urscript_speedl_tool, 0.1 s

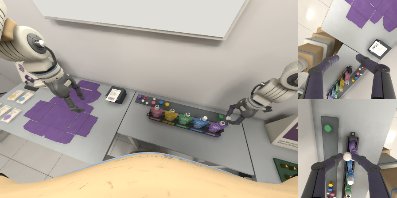R 435 500 224, 0 100 2, -23 2 -97, 17, tips 0 -17 146, 0 16 147. L -277 345 220, 0 100 0, -32 0 95, 40, tips 0 29 146, 0 -28 146. Base. Head 0 55. Camera 684, 0 82 57, 100 0 0

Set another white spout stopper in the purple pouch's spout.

speedl(in_tool([-0.079, 0.056, -0.009, 0.00, 0.00, 0.00]), a=5) # right
rq_move(251) # right
set_thumb([0.000, 0.000, 0.000]) # right
set_index([0.000, 0.000, 0.000]) # right
speedl(in_tool([0.004, 0.002, 0.001, 0.00, 0.00, 0.00]), a=5) # left
rq_move(174) # left
set_thumb([0.000, 0.000, 0.000]) # left
set_index([0.000, 0.000, 0.000]) # left
set_base([0.000, 0.000, 0.00])
set_head([0.00, 0.00])
